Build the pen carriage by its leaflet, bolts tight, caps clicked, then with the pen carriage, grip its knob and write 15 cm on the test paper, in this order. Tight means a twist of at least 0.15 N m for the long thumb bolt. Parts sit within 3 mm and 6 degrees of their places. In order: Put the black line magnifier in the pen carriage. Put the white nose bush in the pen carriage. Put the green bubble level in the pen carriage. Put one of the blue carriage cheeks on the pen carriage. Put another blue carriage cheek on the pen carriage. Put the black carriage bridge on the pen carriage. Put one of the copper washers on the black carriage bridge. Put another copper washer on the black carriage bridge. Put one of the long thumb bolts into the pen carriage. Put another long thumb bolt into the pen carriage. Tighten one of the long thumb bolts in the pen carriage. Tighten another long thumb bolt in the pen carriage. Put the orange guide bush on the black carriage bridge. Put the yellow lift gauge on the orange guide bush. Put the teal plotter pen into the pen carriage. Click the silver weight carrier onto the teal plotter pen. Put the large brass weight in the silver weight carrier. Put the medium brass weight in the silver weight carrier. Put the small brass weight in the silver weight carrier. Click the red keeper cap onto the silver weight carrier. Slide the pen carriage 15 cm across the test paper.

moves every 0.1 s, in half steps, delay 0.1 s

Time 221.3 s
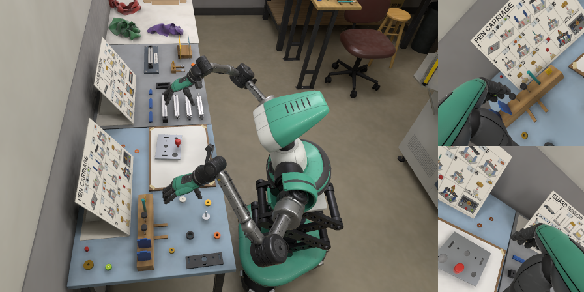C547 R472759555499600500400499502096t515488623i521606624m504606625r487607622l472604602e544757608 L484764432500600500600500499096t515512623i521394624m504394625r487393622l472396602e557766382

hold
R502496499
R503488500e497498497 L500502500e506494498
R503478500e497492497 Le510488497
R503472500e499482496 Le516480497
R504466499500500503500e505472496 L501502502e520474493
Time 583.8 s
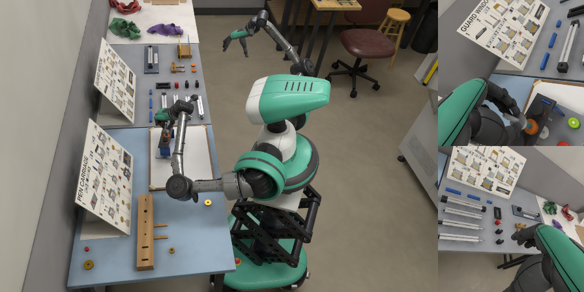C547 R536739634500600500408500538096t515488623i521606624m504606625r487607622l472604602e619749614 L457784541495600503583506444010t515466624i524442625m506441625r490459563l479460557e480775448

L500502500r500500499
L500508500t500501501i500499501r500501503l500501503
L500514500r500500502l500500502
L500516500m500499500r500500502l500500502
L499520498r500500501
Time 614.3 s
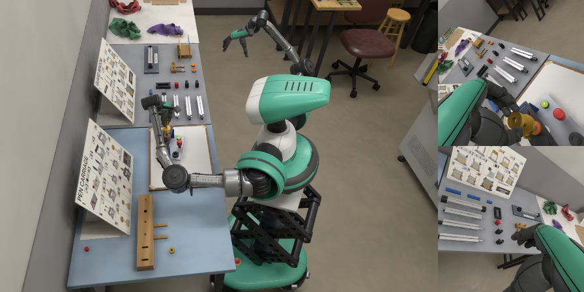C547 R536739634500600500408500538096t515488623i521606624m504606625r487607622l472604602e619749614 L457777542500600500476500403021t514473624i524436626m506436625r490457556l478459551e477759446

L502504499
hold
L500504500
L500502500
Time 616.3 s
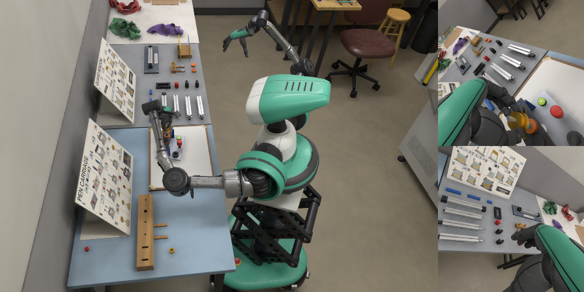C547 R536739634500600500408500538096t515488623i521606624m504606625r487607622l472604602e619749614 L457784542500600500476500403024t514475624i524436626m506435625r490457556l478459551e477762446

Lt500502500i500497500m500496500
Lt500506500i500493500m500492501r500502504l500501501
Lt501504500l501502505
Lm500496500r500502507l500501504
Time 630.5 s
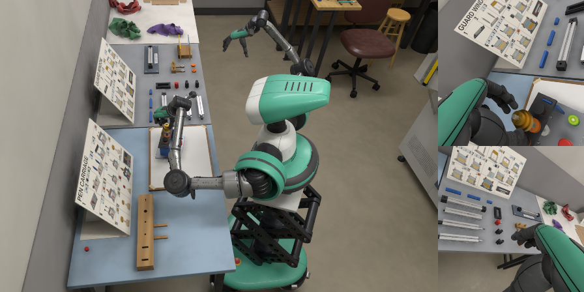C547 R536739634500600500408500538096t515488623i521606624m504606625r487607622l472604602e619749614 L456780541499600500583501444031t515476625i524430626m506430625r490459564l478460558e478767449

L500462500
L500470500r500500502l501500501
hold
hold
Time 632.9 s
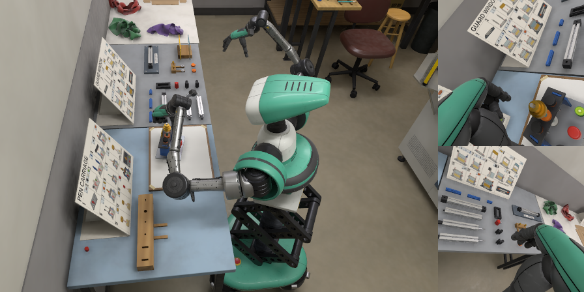C547 R536739634500600500408500538096t515488623i521606624m504606625r487607622l472604602e619749614 L457772528498600500583502444052t515499624i515408627m506456575r490459566l479461559e478765436

L495496386500494497500t500497501i500494499m500500499r500500499e520506399
L492502386500488497500t500491500i500502500m500500497r500500497l500500499
L490508386499486498500t500497500i500506499m501500500r500501500l500500501
L488510384499486498500t500499500i500507499m500500501
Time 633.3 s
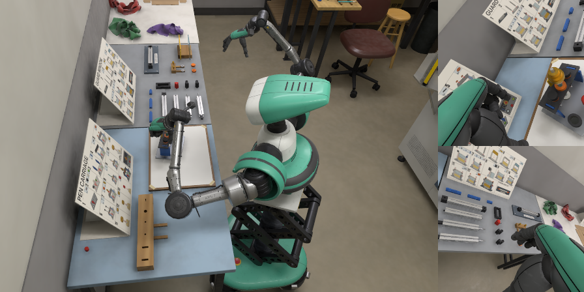C547 R536739634500600500408500538096t515488623i521606624m504606625r487607622l472604602e619749614 L456772505499600501585501448042t515489625i515409627m506456573r490459565l479461559e484766415

L488512384499486498500t500498500i500505499l500500501
L488512384499486498500i500504500
L488512387499486498500t500498500i500504500
L488512387499486498500t500497500i500505500
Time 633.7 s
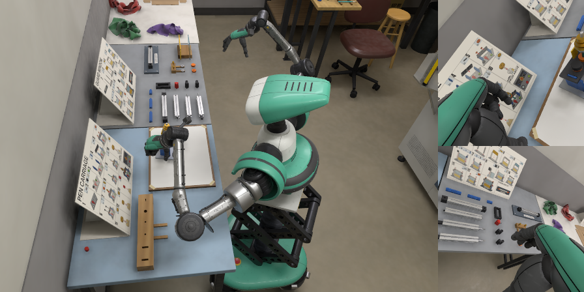C547 R536739634500600500408500538096t515488623i521606624m504606625r487607622l472604602e619749614 L454775482499600501590501456036t515487625i515417626m506456574r490460566l479461560e497763394

L488512387499486498500i500505500
L488512387499486498500i500505500
L488510387499486498500t500497500i500505500
L488510387500486500500t500496500i500505500e617402453
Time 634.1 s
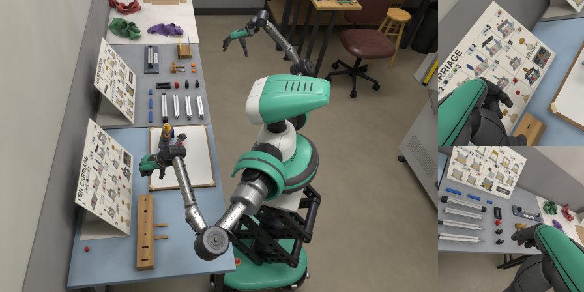C547 R536739634500600500408500538096t515488623i521606624m504606625r487607622l472604602e619749614 L452777460500600500594500465030t515485625i515422626m506456574r490460566l479461560e518747377

L488510384500486500500t500496500i500504500e610422469
L488512384500486500500t500498499i500503499
L484514385500484500500t500493499i500508499m500500498r500499498l500500498
L481514388500484500500t500496500i500505500m500501500r500499500l501500500
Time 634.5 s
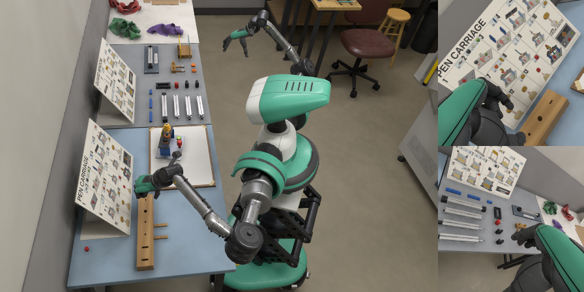C547 R536739634500600500408500538096t515488623i521606624m504606625r487607622l472604602e619749614 L450780437500600500597500474024t515480624i515427625m506456574r490460566l479461560e538734373

L471516391500482500500t500496500m500500501
L462520396497482500500t500501500i500499500m500500501r500500501l500500501
L452524409497486500500t500495499i500505499m500499499r500500499l500500499
L444524424t500499500i500501500m500499500r500501500l500501500
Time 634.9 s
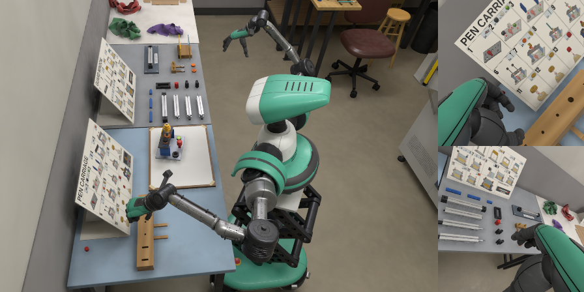C547 R536739634500600500408500538096t515488623i521606624m504606625r487607622l472604602e619749614 L445783418500600501599500485018t515476624i515431625m506457574r490459566l479461560e543732373

L434526441t500498500i500502500
L423528452t500495499i500505499m500500499r500500499l500500499
L416530466t500499500i500501500m500500501r500499500l500499500
L412530477t500501501i500498501
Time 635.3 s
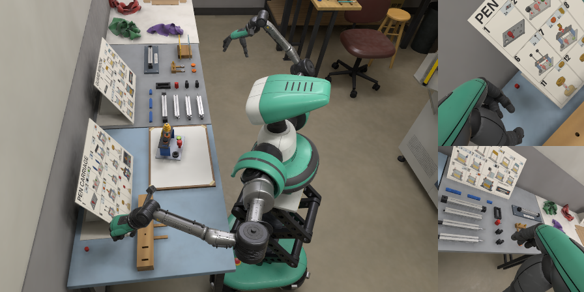C547 R536739634500600500408500538096t515488623i521606624m504606625r487607622l472604602e619749614 L432788404501600500599499487014t515473624i515434625m506456574r490460566l479461559e536736373

L412532486498498501500m500500501r500500501l500500501
L410530490
L410530493
L415530496
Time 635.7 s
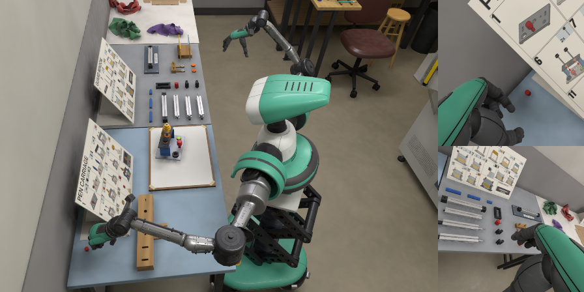C547 R536739634500600500408500538096t515488623i521606624m504606625r487607622l472604602e619749614 L412795400501600501599499488015t515474625i516432626m506456574r490460566l478461560e516751378

L429534503
L444536508
L458538515
L467540520
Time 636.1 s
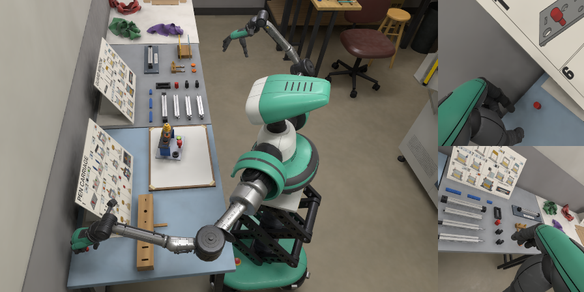C547 R536739634500600500408500538096t515488623i521606624m504606625r487607622l472604602e619749614 L399802400501600501599499488015t515474625i516432626m506456574r490460566l478461560e505761386

L474544525
L479544525
L484540521
L489530518
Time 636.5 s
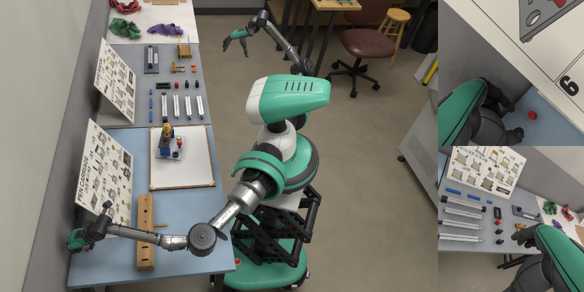C547 R536739634500600500408500538096t515488623i521606624m504606625r487607622l472604602e619749614 L394810404501600500599499488015t515474625i516432626m506456574r490460566l478461560e501764390

L493518511
hold
hold
hold
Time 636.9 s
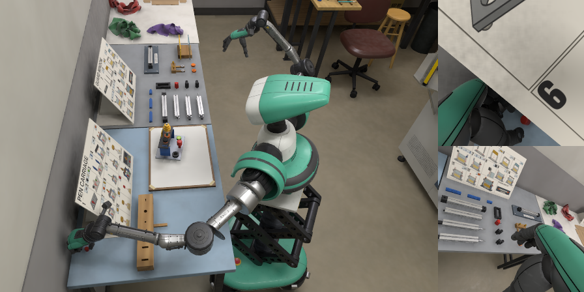C547 R536739634500600500408500538096t515488623i521606624m504606625r487607622l472604602e619749614 L392814406500600500599500488015t515474625i516432626m506456574r490460566l478461560e500766392

L500498500500506500500t500501500
L500498500500510500500i500499500
L500498500500516500500
L499500498500518500500
L499500498500518500500t500501500i499499500
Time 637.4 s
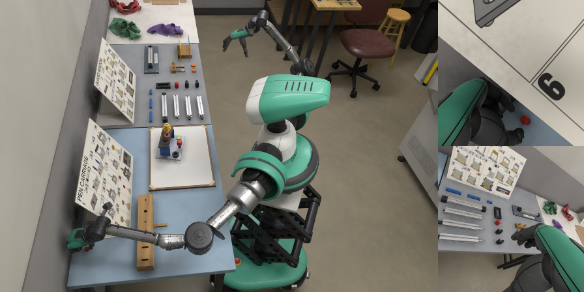C547 R536739634500600500408500538096t515488623i521606624m504606625r487607622l472604602e619749614 L392814406500600500598500480016t515475625i516431626m506456574r490460566l478461560e499767392

L500498500500512500500
hold
L500498500500502500500
L500500500
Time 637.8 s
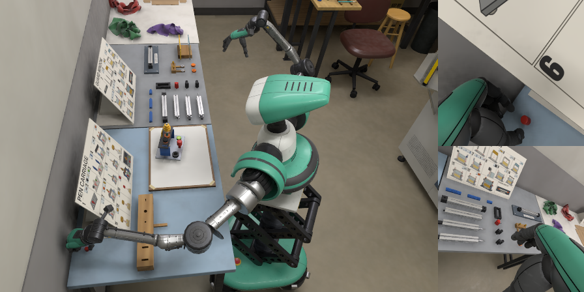C547 R536739634500600500408500538096t515488623i521606624m504606625r487607622l472604602e619749614 L392814406500600500596500473017t515476625i515431626m506456574r490460566l478461560e499767393

hold
hold
L500508503
L500518506
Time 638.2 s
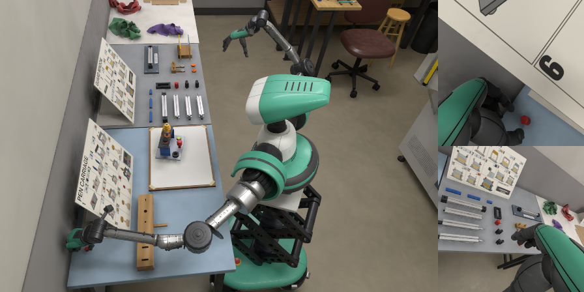C547 R536739634500600500408500538096t515488623i521606624m504606625r487607622l472604602e619749614 L392814406500600500596500473017t515476625i515431626m506456574r490460566l478461560e498767393

L499526508e501502502
L500528506
L500524503
L501522502
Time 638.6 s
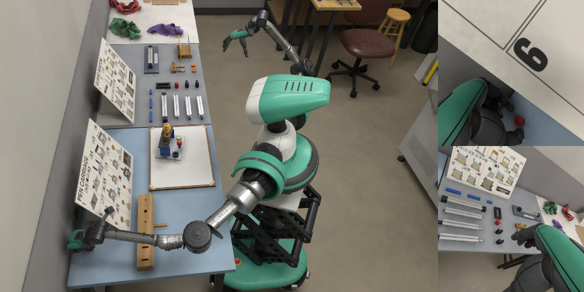C547 R536739634500600500408500538096t515488623i521606624m504606625r487607622l472604602e619749614 L392819408500600500596500473017t515476625i515431626m506456574r490460566l478461560e498768393

L500512500
hold
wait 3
Lt500494500i500507500
L500502500
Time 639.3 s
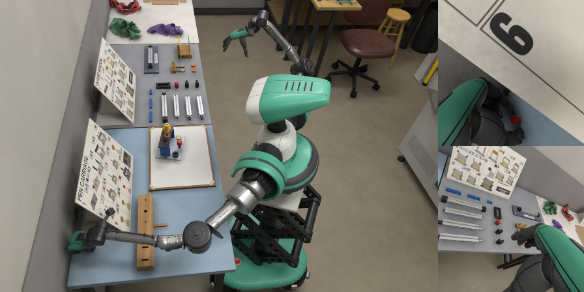C547 R536739634500600500408500538096t515488623i521606624m504606625r487607622l472604602e619749614 L392821408500600500596500473017t515476625i515431626m506456574r490460566l478461560e498768394

Lt500494500i501508500
Lt500495500i501508500
L502504499t500495500i501508500
Lt500495499i501509499
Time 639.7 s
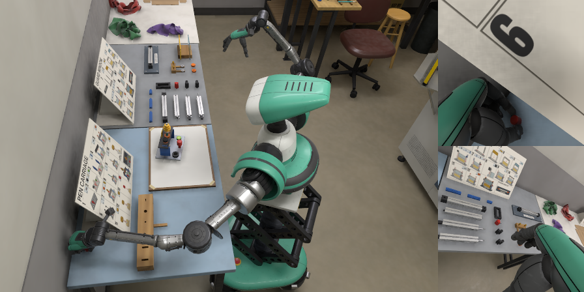C547 R536739634500600500408500538096t515488623i521606624m504606625r487607622l472604602e619749614 L392821408500600500596500473007t515469625i515438626m506456574r490460566l478461560e498768394

Lt500497499i501507498
Lt501492497i502512496m500500498r500500498l500500498
Lt501486495i503516494m500500497r500500497l501500497
Lt502483495i503516494m500500497r500500497
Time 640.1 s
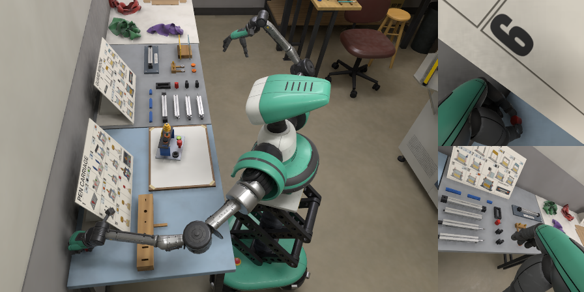C547 R536739634500600500408500538096t515488623i521606624m504606625r487607622l472604602e619749614 L392821408500600500596500473004t515468625i516442626m506456574r490460566l478461559e498769394

Lm500500497r500500497l501499497
Lm500500497r500500497
Lt501485495m500500497r500500497l500500498
Lm500500497r500500497l500500498
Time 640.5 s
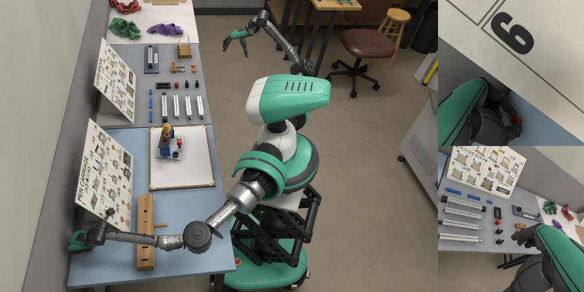C547 R536739634500600500408500538096t515488623i521606624m504606625r487607622l472604602e619749614 L392821408500600500596500473003t515467624i516442626m506456569r490460561l479460555e498769394

hold
L500502500t502485495m500500497r500499497l500499498
L500490500
L502476499m500500497l500499498
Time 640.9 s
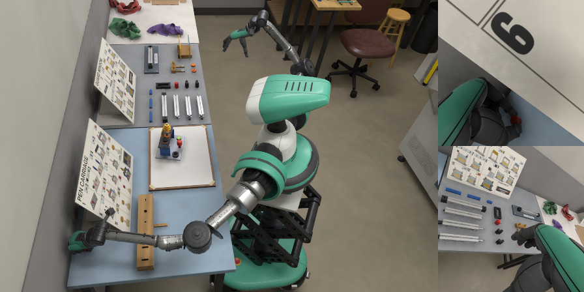C547 R536739634500600500408500538096t515488623i521606624m504606625r487607622l472604602e619749614 L392821408500600500596500473003t515467624i516442626m506456566r490459558l479460553e498768394

L505464493r499499499
L510458487
L517450477t503485495m500499499r499499499l500499499
L525442471
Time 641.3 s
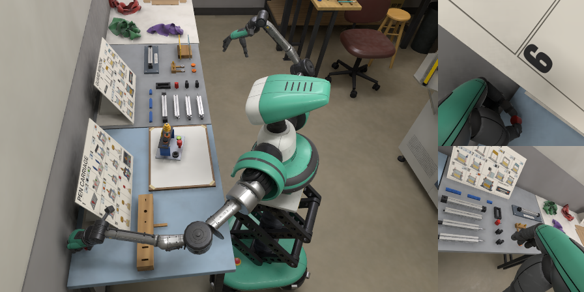C547 R536739634500600500408500538096t515488623i521606624m504606625r487607622l472604602e619749614 L393815406500600500596500473003t515467624i516442626m506456564r490459557l478459551e499766392

L537440469
L545442472
L562446484
L578450497
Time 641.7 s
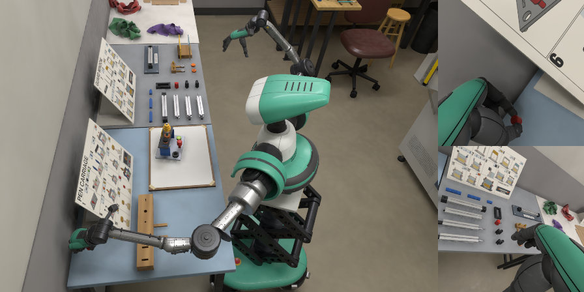C547 R536739634500600500408500538096t515488623i521606624m504606625r487607622l472604602e619749614 L400804401500600500596500473004t516467624i516442626m506455563r490458556l478458551e506760385

L596452508
L604452514
L609454520e595412472
L607456527e595426482
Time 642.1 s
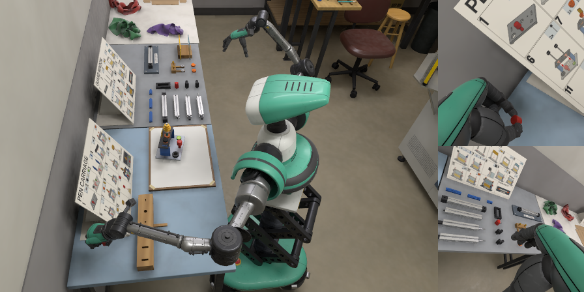C547 R536739634500600500408500538096t515488623i521606624m504606625r487607622l472604602e619749614 L417794402499600499596500473004t516467624i516442626m506455563r490458556l478458551e522744376

L600456541
L592458556503502497500
L579462577
L563466593
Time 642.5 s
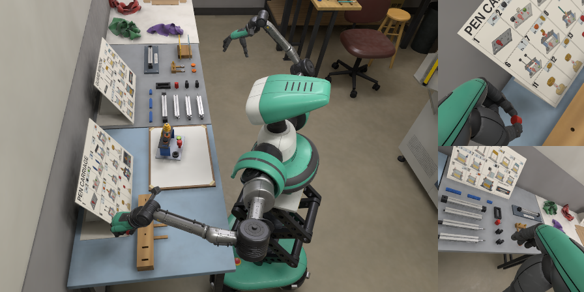C547 R536739634500600500408500538096t515488623i521606624m504606625r487607622l472604602e619749614 L439784411500600499596500472004t516467624i516442626m506455563r490458556l478458551e542729374

L545474606502502499500
L532480612
L520484617502502499500
L513486617502502499500
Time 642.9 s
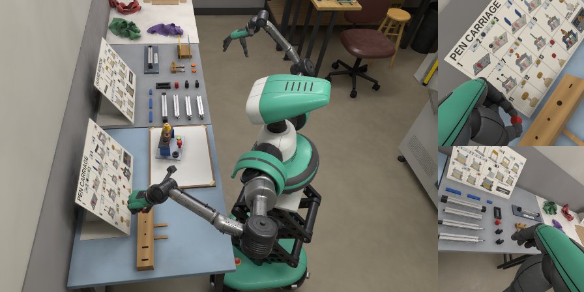C547 R536739634500600500408500538096t515488623i521606624m504606625r487607622l472604602e619749614 L447780430499600499596500472004t516467624i516442626m506455563r490458556l478458551e541728374

L509488616502504499500
L511490612
L509490597
L506490584e386650560
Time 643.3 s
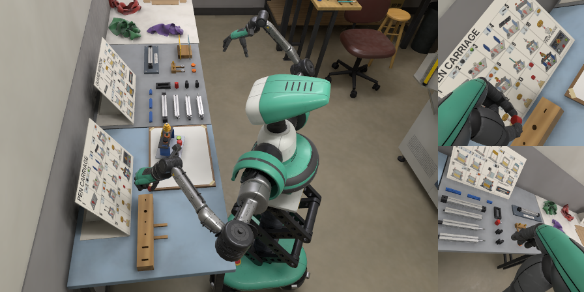C547 R536739634500600500408500538096t515488623i521606624m504606625r487607622l472604602e619749614 L450777455500600500595500470004t516467624i516442626m506455563r490458556l478458551e515750378

L505492580e402612576
L508488593
L510490607500502500500
L511488619
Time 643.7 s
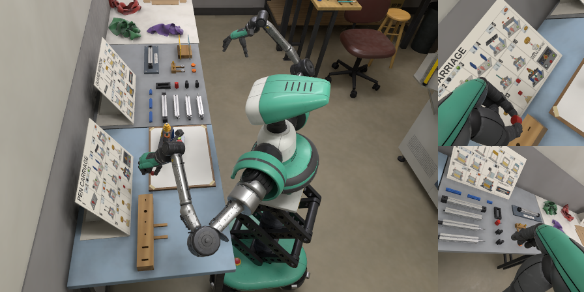C547 R536739634500600500408500538096t515488623i521606624m504606625r487607622l472604602e619749614 L451775469500600500596500471004t516467624i516442626m506455563r490458556l478458551e501766391

L510488620498502501500
L511486619498504501500e440492609
L513488617e451470597
L512488613e462460585
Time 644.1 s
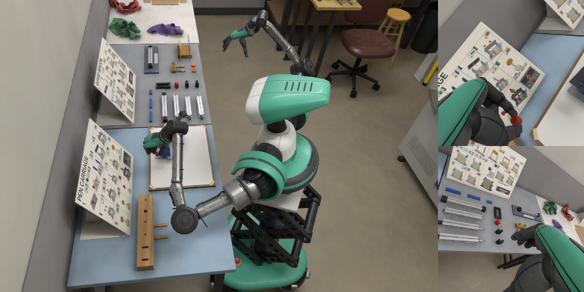C547 R536739634500600500408500538096t515488623i521606624m504606625r487607622l472604602e619749614 L452773493500600500595499469004t516467624i516442626m506455563r490458556l478458551e485770414

L511492606e470470586
L508494593503502500500
L506500581
L505502574
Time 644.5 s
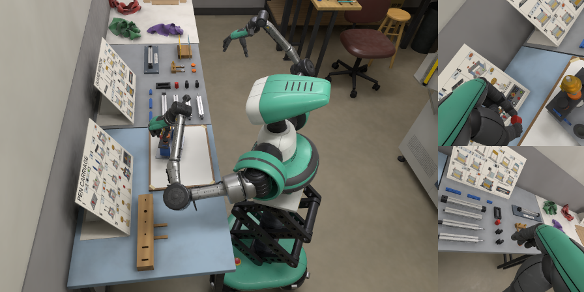C547 R536740634500600500408500538096t515488623i521606624m504606625r487607622l472604602e619749614 L454771517500600499595499468004t516467624i516442626m506455563r490458556l478458551e478764436

L507504573t503485495i502515494r500499500
L507506573
L507508570
L506508560
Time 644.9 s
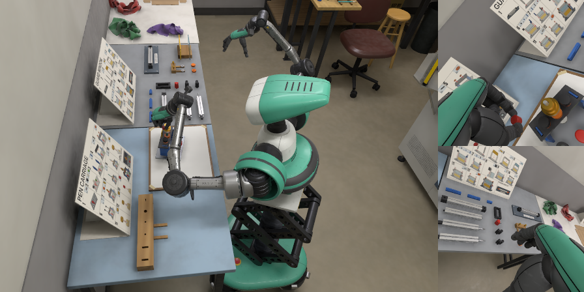C547 R536739634500600500408500538096t515488623i521606624m504606625r487607622l472604602e619749614 L455772530501600500595499468004t517467624i516442626m506455563r490458556l478458551e477763446

L505508546
L502504524
L501500510
hold
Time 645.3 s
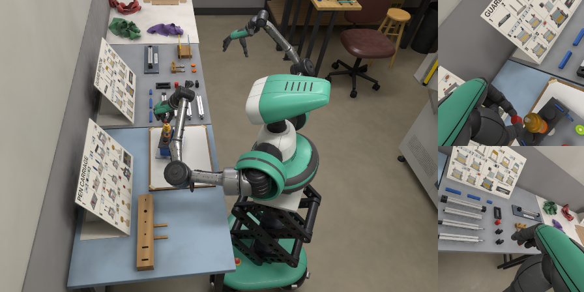C547 R536739634500600500408500538096t515488623i521606624m504606625r487607622l472604602e619749614 L456773540500600500595500468004t517467624i516442626m506455563r490457556l478458551e478762454

hold
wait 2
L501502502
L503502503t500485496
L504504505
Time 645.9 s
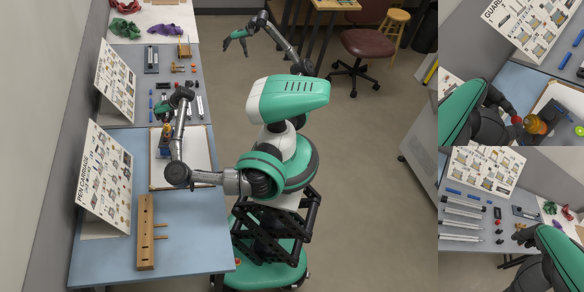C547 R536739634500600500408500538096t515488623i521606624m504606625r487607622l472604602e619749614 L456774540500600500595500468004t517467624i516442626m506455563r490457556l478458551e478763455

L502506506
L502508506
L502510506
L503510503
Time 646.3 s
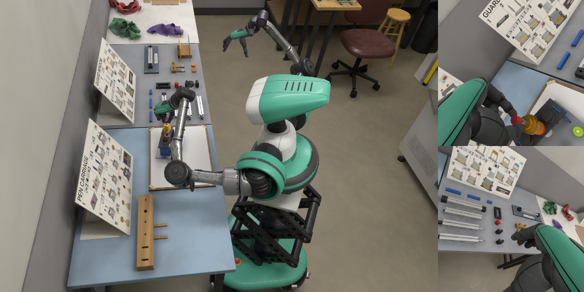C547 R536739634500600500408500538096t515488623i521606624m504606625r487607622l472604602e619749614 L456775541500600500595500468004t516468625i516442626m506455563r490457556l478458551e478763456

L503508503
L500506500
L500504500
L499504498e498496494
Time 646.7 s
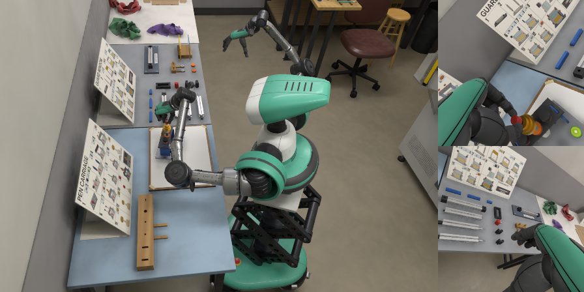C547 R536739634500600500408500538096t515488623i521606624m504606625r487607622l472604602e619749614 L457777542500600500595500468004t516468625i516442626m506455563r490457556l478458551e478764456

L499504498
L499504498
L500504500
L500504500
